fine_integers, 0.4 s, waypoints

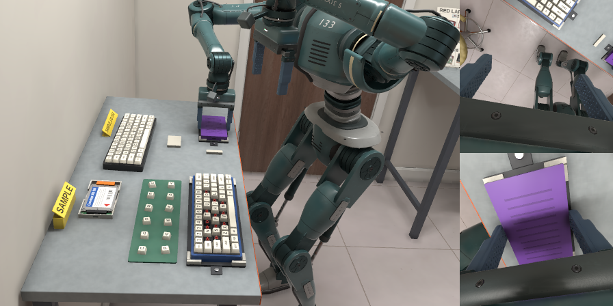R 364 -90 26, 1 0 -100, 94 -34 1, 81. L 398 267 326, 0 0 -100, 0 -100 0, 110. Base. Camera 867 1066 667, -38 -77 -50, -92 39 9
36406,-9016,2638,25651,18054,117,8053,39809,26713,32620,31407,4,-6,11000,0,0,0

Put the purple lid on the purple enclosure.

36406,-9016,2738,25651,18058,125,9153,39797,26727,32635,31406,5,-6,11000,3,-5,-1
